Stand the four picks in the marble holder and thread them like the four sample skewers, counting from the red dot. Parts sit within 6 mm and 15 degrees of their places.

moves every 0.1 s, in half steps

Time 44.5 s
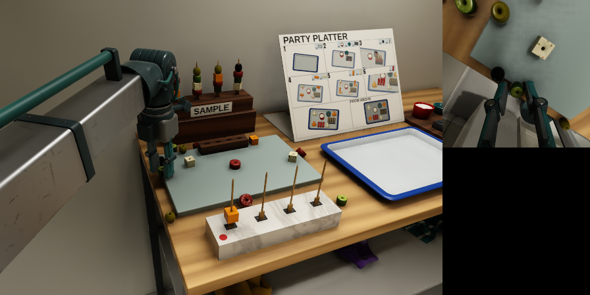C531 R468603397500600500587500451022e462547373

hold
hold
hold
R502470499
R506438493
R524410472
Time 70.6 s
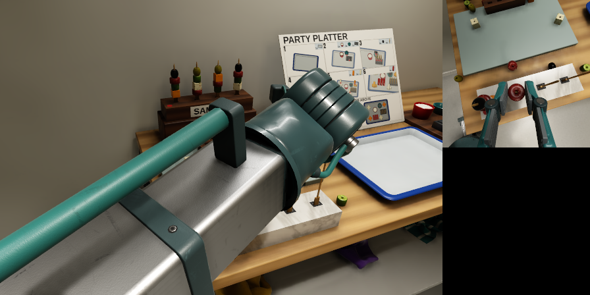C531 R520581356492580560599500512026e507538304

R500588500
R499570498500500500510
R499544498
hold
R500510500
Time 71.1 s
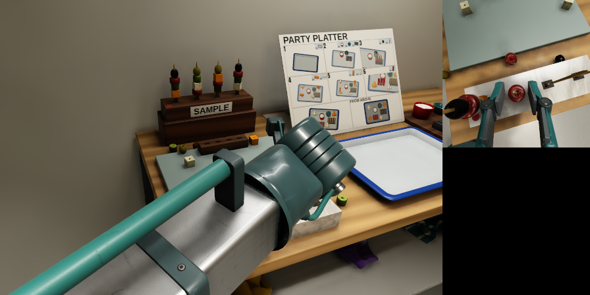C531 R520592356492579560599500512037e507549304

hold
hold
hold
hold
hold
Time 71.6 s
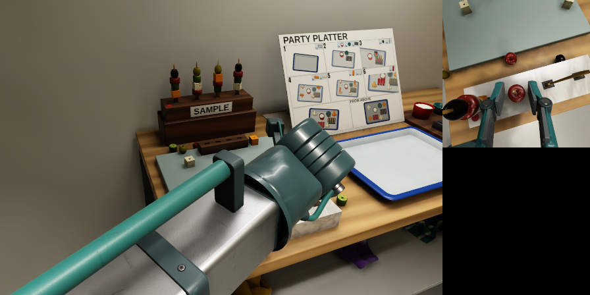C531 R520592356492579560599500512037e507549304

R500470500
R500438500
R500400500
R499380503499500498500
R485384518492496495500
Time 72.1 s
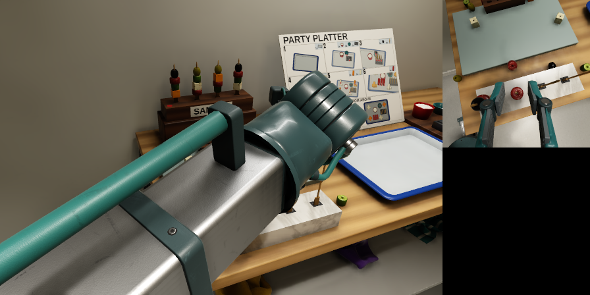C531 R520577356493580560599500512037e507538304

R470404539484492491500
R450452566475488490500
R435500588470484488500
R426534600465484487500
R422548606465482487500
